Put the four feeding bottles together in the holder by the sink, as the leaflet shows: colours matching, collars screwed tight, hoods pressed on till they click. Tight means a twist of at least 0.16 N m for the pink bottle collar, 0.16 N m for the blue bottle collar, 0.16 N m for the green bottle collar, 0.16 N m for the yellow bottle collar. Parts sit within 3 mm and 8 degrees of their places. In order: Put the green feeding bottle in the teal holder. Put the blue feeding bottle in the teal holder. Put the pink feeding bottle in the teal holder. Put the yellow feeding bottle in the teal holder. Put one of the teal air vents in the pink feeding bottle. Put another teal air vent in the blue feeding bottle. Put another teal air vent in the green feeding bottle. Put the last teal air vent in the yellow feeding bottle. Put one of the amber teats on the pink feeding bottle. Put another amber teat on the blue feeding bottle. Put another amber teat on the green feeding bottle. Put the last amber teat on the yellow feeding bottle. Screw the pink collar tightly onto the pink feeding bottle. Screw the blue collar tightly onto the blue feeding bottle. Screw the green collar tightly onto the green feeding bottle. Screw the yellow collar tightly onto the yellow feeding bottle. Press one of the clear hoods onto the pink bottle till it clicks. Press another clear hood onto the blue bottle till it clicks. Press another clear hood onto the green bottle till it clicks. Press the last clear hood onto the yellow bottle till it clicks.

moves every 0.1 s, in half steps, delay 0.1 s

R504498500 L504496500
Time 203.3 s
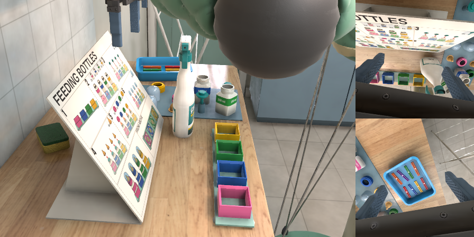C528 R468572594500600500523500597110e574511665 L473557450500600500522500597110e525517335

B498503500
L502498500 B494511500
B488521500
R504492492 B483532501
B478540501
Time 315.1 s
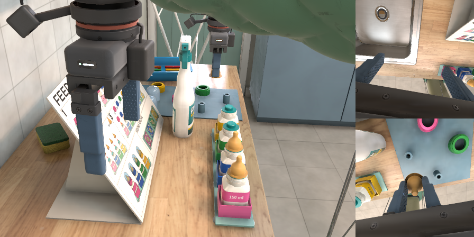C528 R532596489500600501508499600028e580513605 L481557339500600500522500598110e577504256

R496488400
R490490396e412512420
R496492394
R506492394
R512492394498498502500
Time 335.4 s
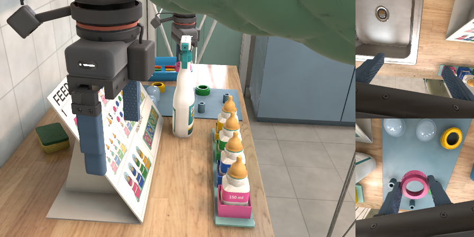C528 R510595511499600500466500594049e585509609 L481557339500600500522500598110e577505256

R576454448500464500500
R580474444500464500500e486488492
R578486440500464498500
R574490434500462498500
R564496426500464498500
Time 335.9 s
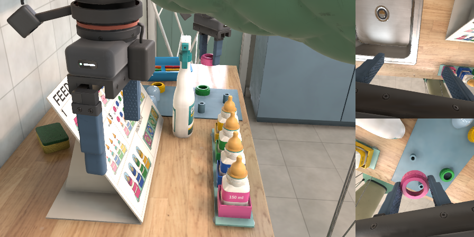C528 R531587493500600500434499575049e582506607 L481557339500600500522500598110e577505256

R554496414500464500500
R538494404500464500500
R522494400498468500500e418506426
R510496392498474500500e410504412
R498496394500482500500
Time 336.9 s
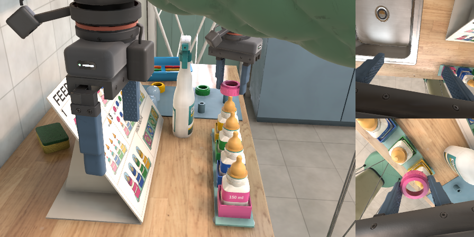C528 R533587440500600501414500551049e543510564 L481557339500600500522500598110e577505256

R484498394
R490496396
R494494394
R498494394
R502496396
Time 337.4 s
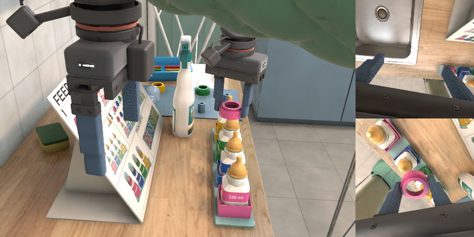C528 R529586411500600501414500551049e532513536 L481557339500600500522500598110e577505256

R506500394
R508508404
R508520426
R506528456
R504520482
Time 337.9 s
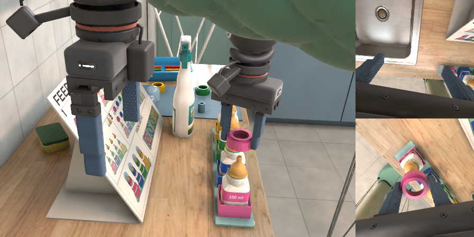C528 R531591388500600501414500551049e527517513 L481557339500600500522500598110e576505256

R502504498
hold
hold
hold
hold
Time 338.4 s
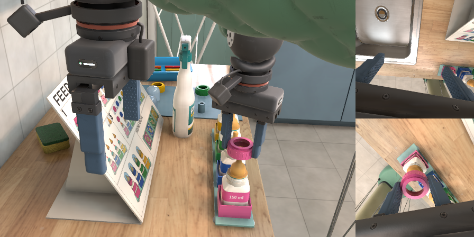C528 R531592388500600500414500551049e527518513 L481557339500600500522500598110e577505256

R502512500
R500528500
R502540502
R502542504
R502536502
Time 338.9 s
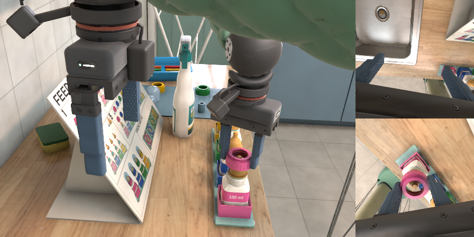C528 R530600388500600501414500551049e528522512 L481557339500600500522500598110e576505256

R502526500
R504518502
R504512502
hold
hold
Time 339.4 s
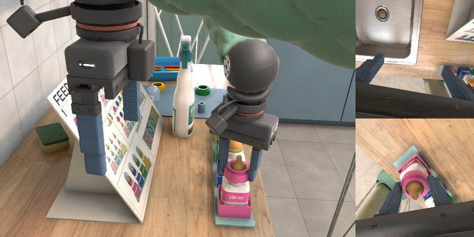C528 R530605388500600501414500551049e528524511 L481557339500600500522500598110e577505256

R502502502498546500500
R502502502498590500500
R502500502498608500500
R502500502500610500500
R502500502500610500500e514552498
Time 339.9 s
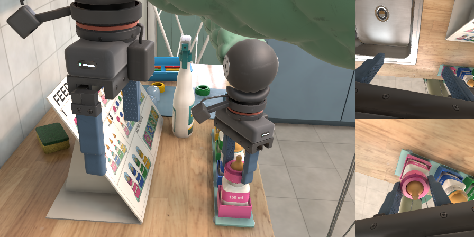C528 R530605388500600500480500598049e530531513 L481557339500600500522500598110e576505256

R504500502500610500500
R504500502498608500500
R504500502498608500500
R502500502498608500500e520556496
R502500502500608500500
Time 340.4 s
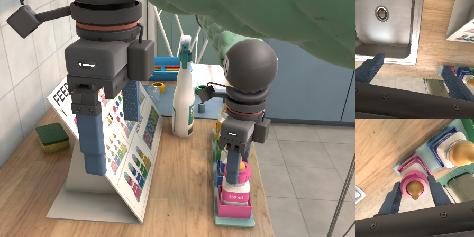C528 R530605388500600500564500577049e534544514 L481557339500600500522500598110e577505256

R504500502500608500500
R504500502500610502500e524560492
R504498502500610500500
R504498500500610500500
R504498500500610500500
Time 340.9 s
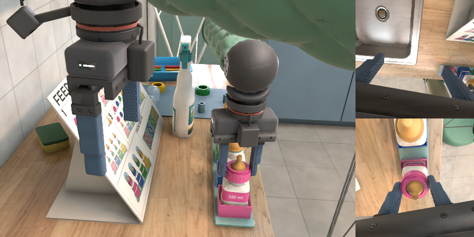C528 R530605388500600500599500487049e541559514 L481557339500600500522500598110e576505256

R504498500498608500500e534562482
R504498500498608500500
R504498500500608500500
R504498500500606500500e538564472
R504498500500606500500
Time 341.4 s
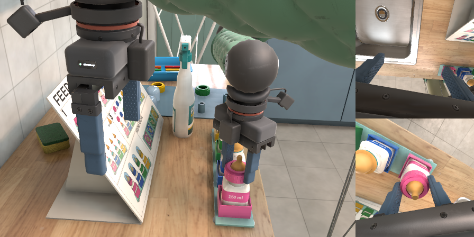C528 R531605388500600500542500409049e550575510 L481557339500600500522500598110e576505256

R504498500500608500500
R504498500498606500500e550564462
R504498500498606500500
R502498500500600500516
R502498500500564500500
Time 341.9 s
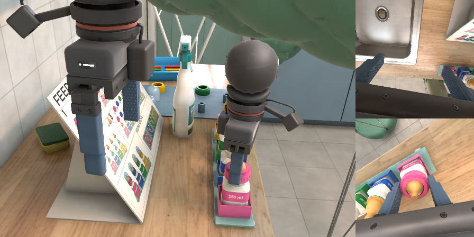C528 R531605388500600500447500415049e564592502 L481557339500600500522500598110e576505256

Re496496494
Re478478506
R502496502500490500500e472470510
R502496502500450500500e460456516
R504496502500410500500
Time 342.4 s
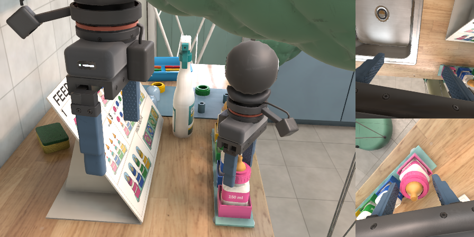C528 R531605388500600501461500408065e559587505 L481557339500600500522500598110e576505256

R504496502498392500500
R504496502498390500500
R502496504500388500500e456434516
R502496502500390500500
R502496502500388500500
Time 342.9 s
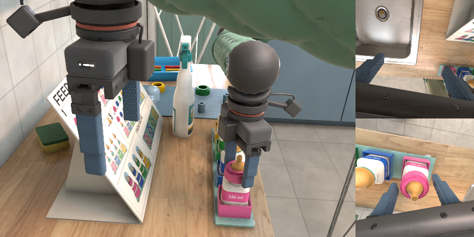C528 R531605388500600500550500413065e547569512 L481557339500600500522500598110e576505256

R502496502500388500500e464440506
R502496502500392498500
R502496502500392498500
R502494502498390500500
R502496502498388500500e476448496
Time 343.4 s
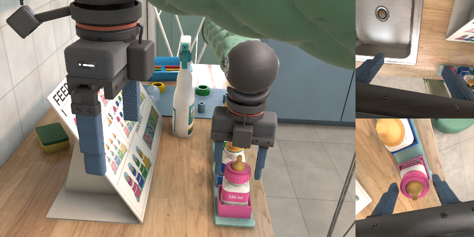C528 R530605388500600500600500499065e538552514 L481557339500600500522500598110e576505256

R502496502500390500500
R502496500500388500500
R502496500500390500500
R502498500500392500500e486462488
R502496502500392500500
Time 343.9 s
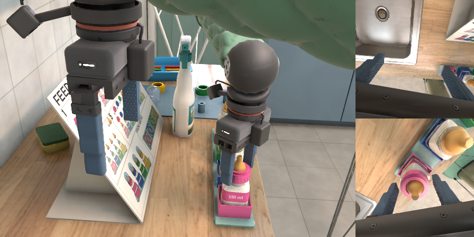C528 R530605388500600500544500590065e532538514 L481557339500600500522500598110e577505256

R502496502500388500500
R502496502500388500500
R502498500500394500500
R504498500500420500500
R504496502500452500476e498496492
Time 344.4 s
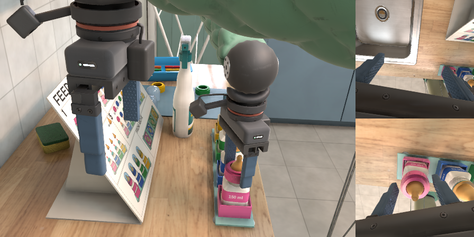C528 R530605388500600500461500592065e529527512 L481557339500600500522500598110e576505256

R504496502500480500500
R504498502500492500500
hold
R504498502500504500500
R504500502500512500500
